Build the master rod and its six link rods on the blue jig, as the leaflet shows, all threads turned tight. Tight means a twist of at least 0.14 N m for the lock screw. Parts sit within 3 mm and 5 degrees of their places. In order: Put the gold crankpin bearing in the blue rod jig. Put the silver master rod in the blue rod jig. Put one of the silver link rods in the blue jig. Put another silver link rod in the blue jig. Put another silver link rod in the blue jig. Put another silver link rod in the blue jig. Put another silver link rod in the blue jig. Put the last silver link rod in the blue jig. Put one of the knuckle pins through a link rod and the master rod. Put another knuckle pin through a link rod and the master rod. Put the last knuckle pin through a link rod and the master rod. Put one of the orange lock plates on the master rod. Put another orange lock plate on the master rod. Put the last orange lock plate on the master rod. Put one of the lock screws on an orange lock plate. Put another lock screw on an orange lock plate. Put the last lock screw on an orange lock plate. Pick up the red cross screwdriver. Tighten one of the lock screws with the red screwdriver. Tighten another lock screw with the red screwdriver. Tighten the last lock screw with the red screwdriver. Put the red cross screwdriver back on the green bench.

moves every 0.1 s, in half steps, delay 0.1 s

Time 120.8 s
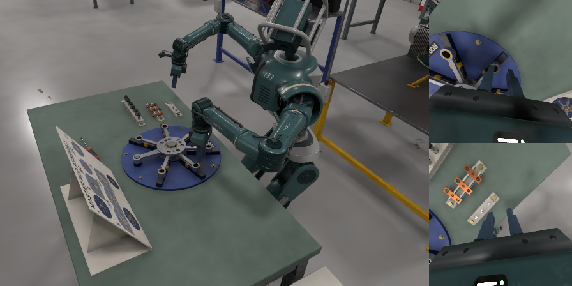C537 R461713647482598510503490599028e517649697 L499713509500600500473500404028e553664455

B511476545
B510480538
B507485529
B505489520
B502494511
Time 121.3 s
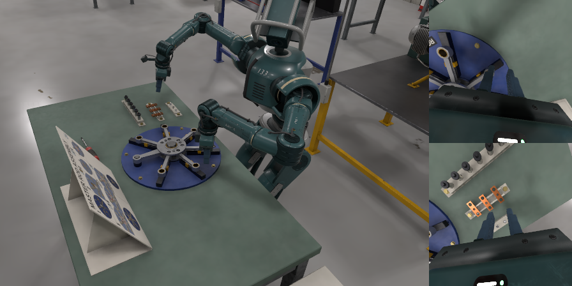C537 R442713635481598507485490598028e491649695 L505713506500600500492500400028e566664462

hold
hold
hold
hold
hold
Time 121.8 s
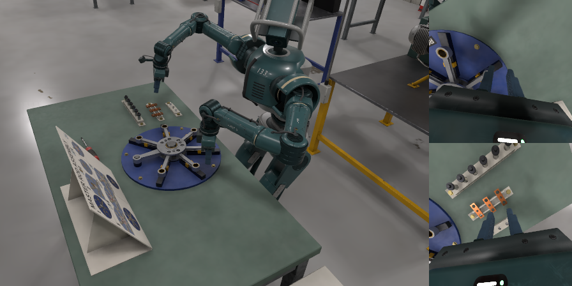C537 R440713633480598506483490598028e489649694 L506713505500600500494500400028e568664463

E494500
E474501
E443502
E409503
E381504
